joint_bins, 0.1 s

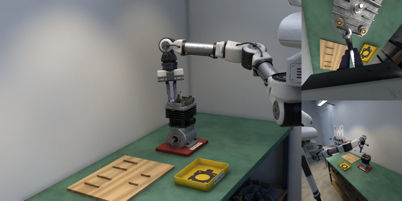R joints 56 110 -92 69 -64 100 73, 791 -191 265, -10 10 -99, -86 -51 4, 13. Torso joints 662. Base. Camera -60 1241 680, 54 -80 -25, -84 -55 -6

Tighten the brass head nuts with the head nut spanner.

128 127 127 127 127 128 125 0 128 128 128 128
